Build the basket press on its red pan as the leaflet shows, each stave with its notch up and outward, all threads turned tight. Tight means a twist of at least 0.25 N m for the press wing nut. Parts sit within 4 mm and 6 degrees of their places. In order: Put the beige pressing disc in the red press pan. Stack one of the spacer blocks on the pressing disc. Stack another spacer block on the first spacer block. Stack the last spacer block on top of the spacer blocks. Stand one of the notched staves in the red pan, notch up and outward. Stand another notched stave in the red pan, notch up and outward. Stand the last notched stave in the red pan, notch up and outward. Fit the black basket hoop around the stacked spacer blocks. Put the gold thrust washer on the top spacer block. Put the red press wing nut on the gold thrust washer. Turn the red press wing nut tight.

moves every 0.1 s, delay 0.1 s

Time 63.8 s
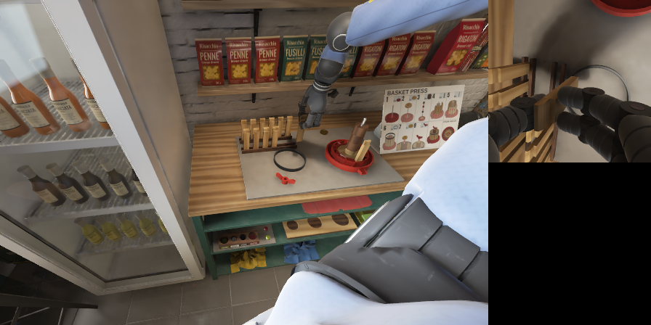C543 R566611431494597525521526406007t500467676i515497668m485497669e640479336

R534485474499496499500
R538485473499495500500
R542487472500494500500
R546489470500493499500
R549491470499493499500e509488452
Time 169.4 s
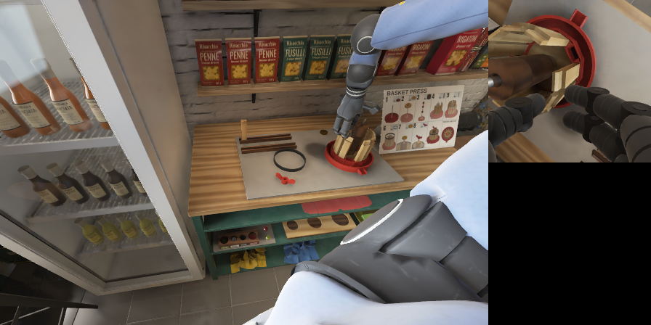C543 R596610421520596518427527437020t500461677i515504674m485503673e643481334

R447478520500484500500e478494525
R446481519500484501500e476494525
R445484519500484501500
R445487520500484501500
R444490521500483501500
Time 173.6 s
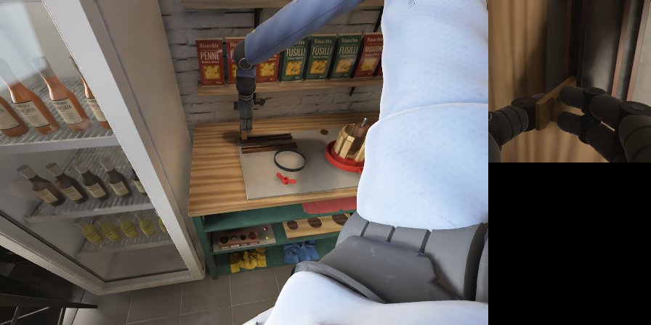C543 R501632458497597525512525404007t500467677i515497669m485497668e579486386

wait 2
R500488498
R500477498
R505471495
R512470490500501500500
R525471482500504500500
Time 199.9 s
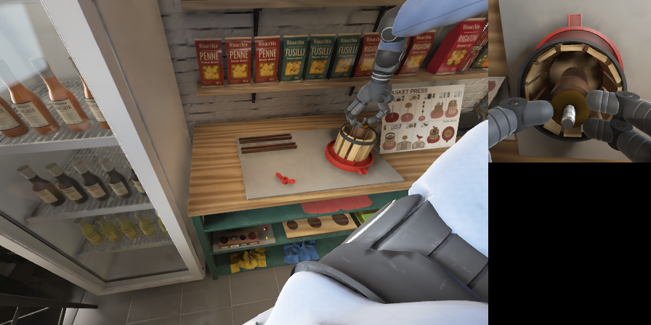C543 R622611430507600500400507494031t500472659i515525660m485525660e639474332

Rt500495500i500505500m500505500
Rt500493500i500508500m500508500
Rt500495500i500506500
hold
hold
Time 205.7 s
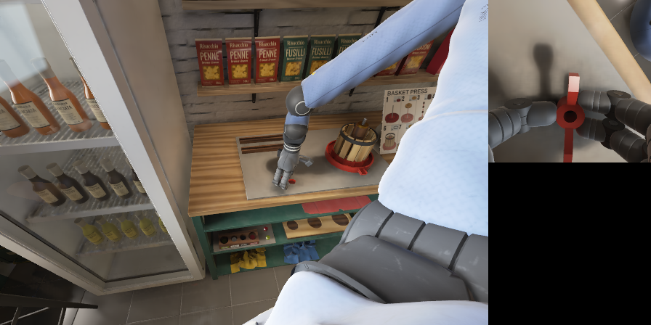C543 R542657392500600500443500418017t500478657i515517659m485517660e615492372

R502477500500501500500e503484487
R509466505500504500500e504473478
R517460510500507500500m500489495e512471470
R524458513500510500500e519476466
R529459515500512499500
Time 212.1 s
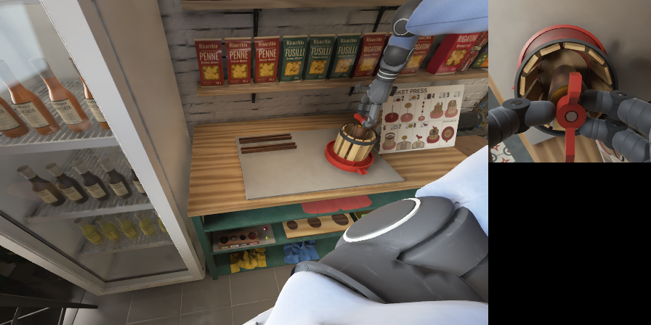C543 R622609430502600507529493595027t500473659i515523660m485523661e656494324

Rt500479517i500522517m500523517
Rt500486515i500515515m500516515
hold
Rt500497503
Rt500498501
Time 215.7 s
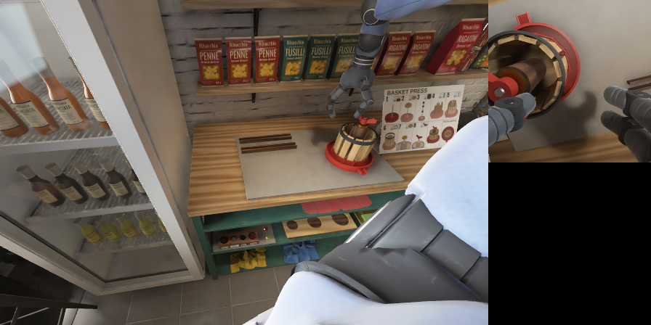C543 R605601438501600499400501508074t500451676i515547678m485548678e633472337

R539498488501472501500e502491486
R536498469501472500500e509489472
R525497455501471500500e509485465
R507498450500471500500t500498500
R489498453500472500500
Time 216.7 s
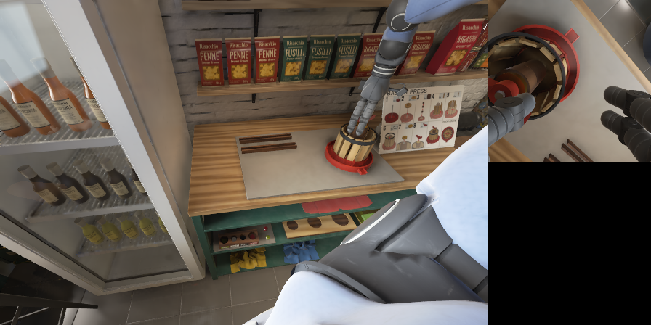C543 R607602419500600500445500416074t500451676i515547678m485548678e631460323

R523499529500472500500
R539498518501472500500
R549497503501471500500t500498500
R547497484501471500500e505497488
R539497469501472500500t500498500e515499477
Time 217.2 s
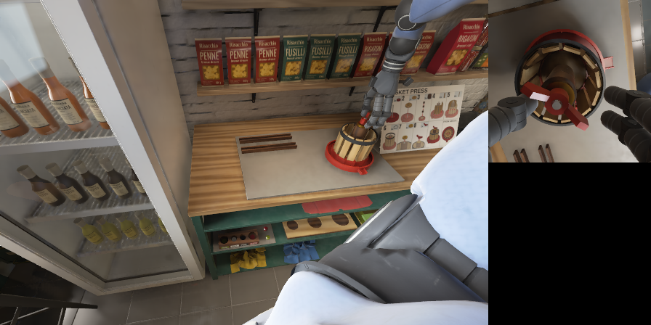C543 R627602424500600500496500400074t500451677i515547678m485548678e627457324

R520498463500472500500e517501474
R501499464500472500500e522508475
R484500477500472499500t500502499e521513486
R474499493499472499500e506508504
R473499515499472500500t500502499e489502525
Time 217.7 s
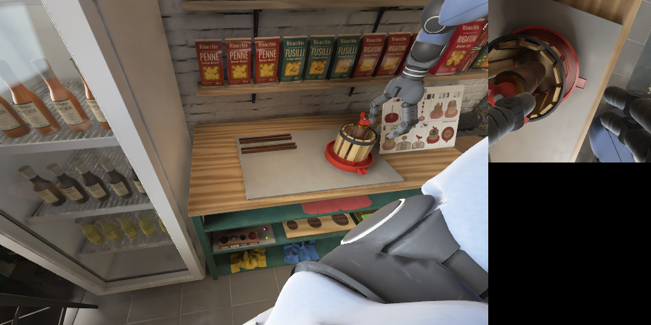C543 R626602412500600501547501412074t500451676i515547678m485548678e635459313

R479499533499471500500e482502538
R496500543499471500500e481505544
R514500546500472500500t500498500e481508542
R532499536501472500500t500498501
R542497521501472500500t500498501
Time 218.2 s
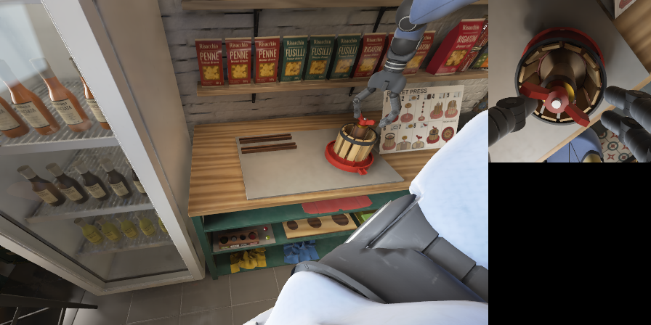C543 R629603431500600499586500449074t500451676i515547678m485548678e625460331

R541496502501472500500t500499501
R534497486501472500500
R518498480501476500500t500502500
R503498481501483500500
R497498488500490499500t500503499
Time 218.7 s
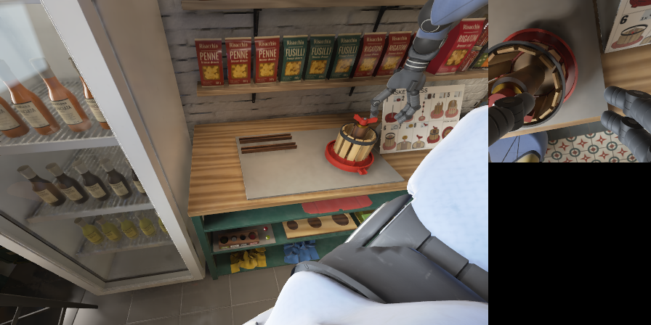C543 R642602428499600500600501492075t500450677i515547678m485548678e622456329

hold
hold
hold
R500487498t500503496i500496496m500497498
R493477500t500508490i500488484m500489486e500498496
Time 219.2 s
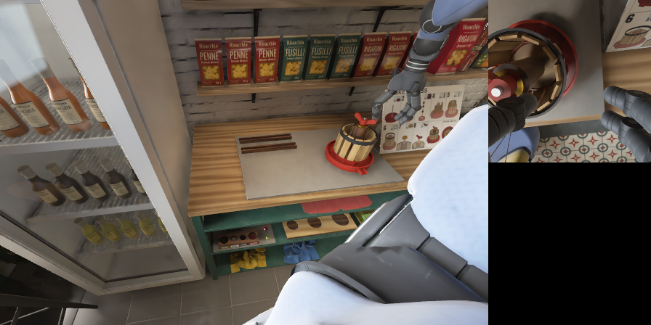C543 R642601426500600499600500495071t500453676i515546677m485547678e620454328

R460481509t500511485i500488483m500487482e507506502
R432494516t500510492i500500501m500499500e514518513
R448509513t500506498i500499503m500499502e513521519
R481521504t500498501i500498496m500498495e510519516
R499524499t500497498i500497493m500497493e510517512
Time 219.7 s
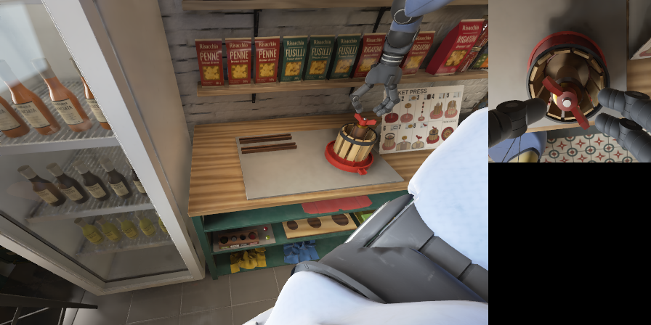C543 R622601432501600499600499495048t500465665i515536667m485536668e625459331

R501520498t500499494i500499493m500499493e509515510
R499510498t500502498i500500501m500500501e506511508
R499502498t500508498i500495500m500495500e503506505
Rt500500498i500499498m500499498e502504504
Rt500501501i500498498m500498498
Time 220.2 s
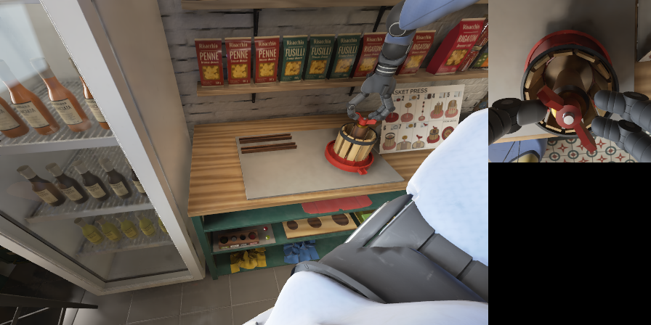C543 R622607432500600500600500495042t500468660i515532662m485532662e626462333

R500499498500502501500t500496500i500502498m500502498
R500498498500511500500t500498499
R500496498501522500500
R501497498501535500500
R502498497500546500500
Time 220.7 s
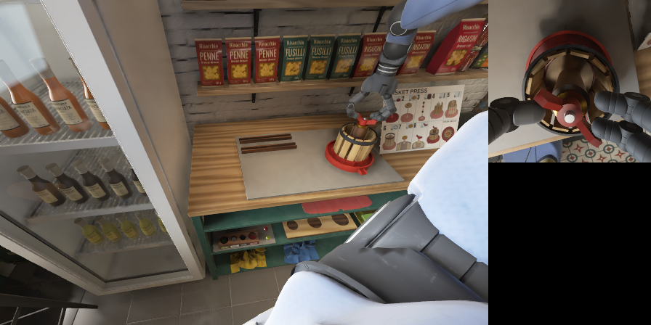C543 R623606432500600500593500464048t500464659i515534660m485534661e631465331

R503499497500551500500
R502499496500552500500
R501498496500552500500
R501498496500551499500t500501500
R501499495500550499500m500499499
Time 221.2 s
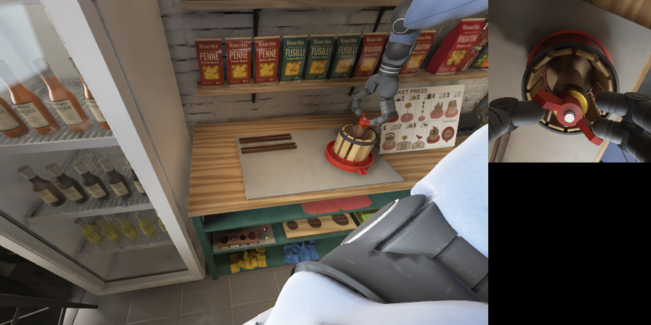C543 R624606431500600500524500403048t500464659i515534660m485535661e643476328

R500499495500549500500
R499499495500550500500
R499498495500549500500
R499499496500541500500t500502500
R499499496499532500500
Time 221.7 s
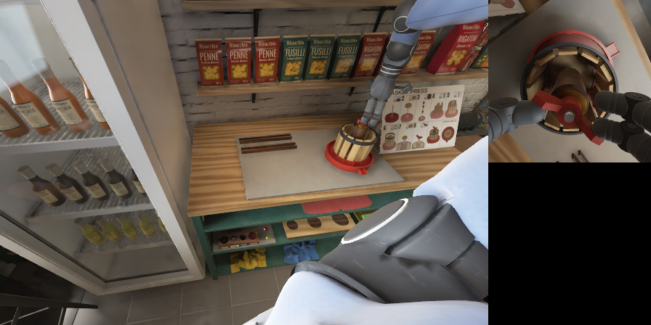C543 R623606429500600501441501419049t500464659i515534660m485535660e651486326

R499499497499519500500
R500499497500508500500m500497499
R500499497500503500500t500503499
hold
Rt500502501i500503504m500500503
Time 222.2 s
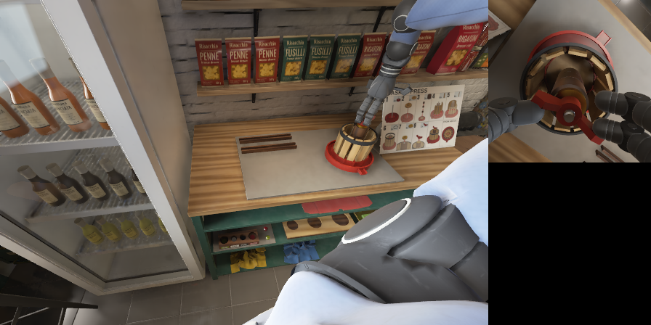C543 R623606429500600500429500429049t500463659i515534660m485535660e651487326

R501499498500498500500t500498512i500512517m500510518
R501499498500492500500t500485520i500511515m500511519
R500499499500488500500m500509514
R500498500500487500500t500490508i500506504m500507504
R500490499500491500500t500496501m500504500
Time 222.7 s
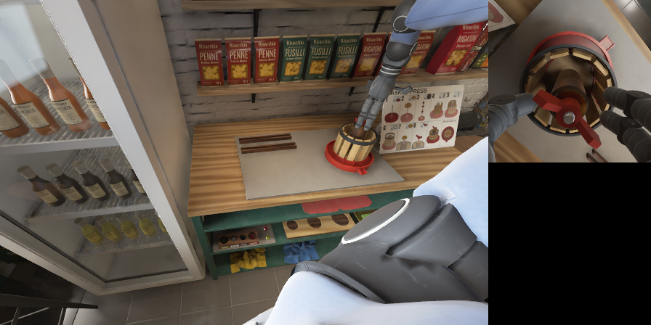C543 R623606429500600500442500419076t500449679i515547676m485548679e650485327

R499480498500496500500t500498498
R497468495t500500498m500501499
R495459491500499500500t500500498
R491457483
R488460477
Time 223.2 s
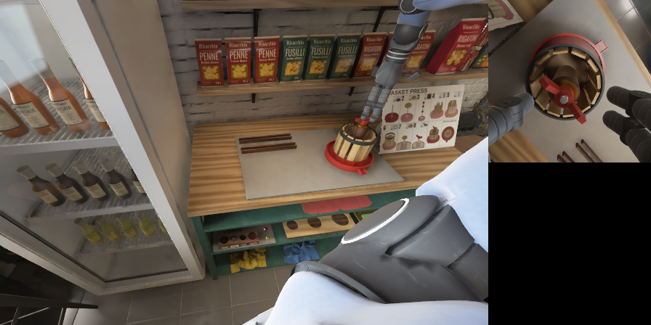C543 R622590425500600500445500416080t500448677i515551678m485550678e647476320

R487466478
R490473482
R494484489
hold
hold
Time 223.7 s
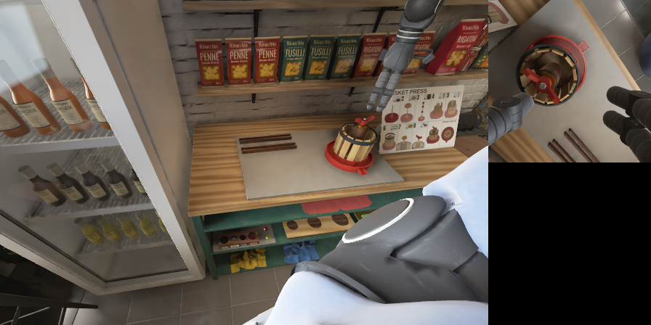C543 R617579419500600500445500416080t500448676i515551678m485550678e646470313

hold
hold
R499497497
hold
hold
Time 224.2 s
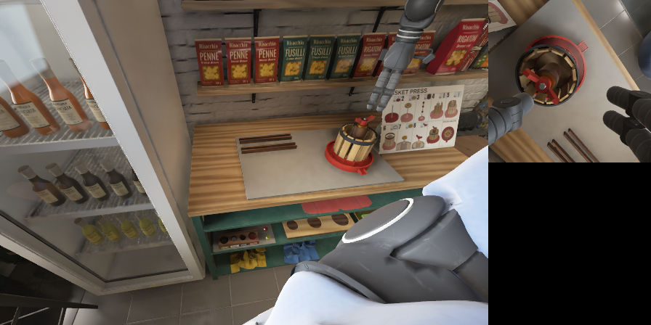C543 R617579418500600500445500416080t500448676i515551678m485550678e646470313

hold
hold
hold
hold
hold
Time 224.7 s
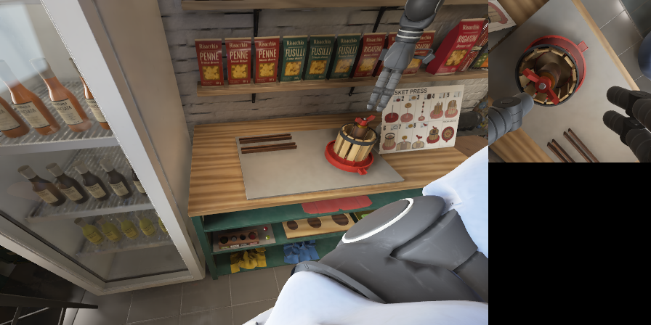C543 R617579418500600500445500416080t500448676i515551678m485550678e646470313

hold
hold
hold
hold
hold
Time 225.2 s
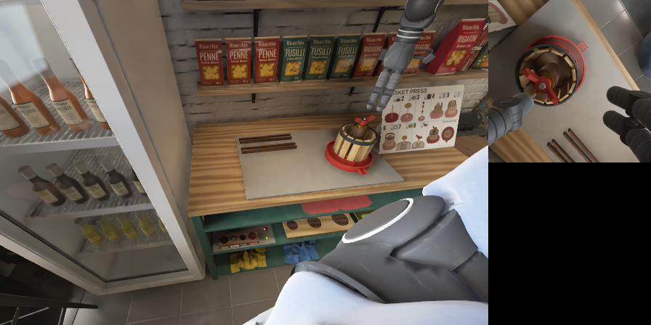C543 R617579418500600500445500416080t500448676i515551678m485550678e646470313

done
